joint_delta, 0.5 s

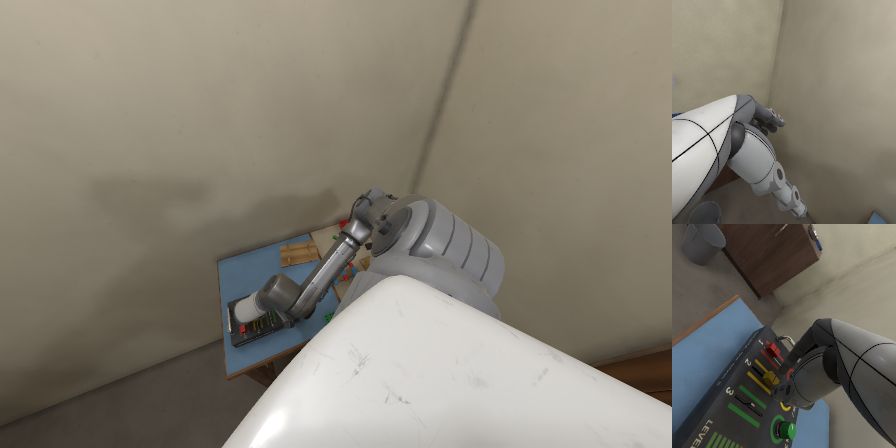R joints 28 52 -85 113 -11 -45 44, 468 -157 77, 29 -20 -94, 57 82 0, 7, tips 16 34 135, 17 68 136, 7 47 80, -11 43 71. L joints -21 79 95 122 -75 98 -105, 281 418 756, 50 -55 -67, -80 -60 -11, 104, tips 9 10 133, 25 -112 135, 7 -113 135, -11 -113 131. Torso joints 906. Base. Head -58 47. Camera 95 -65 822, 36 -57 -74, -84 -54 0

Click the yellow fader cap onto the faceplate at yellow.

R559536482492675620495493t502510500i502488500m500500501r500500500 B500500500
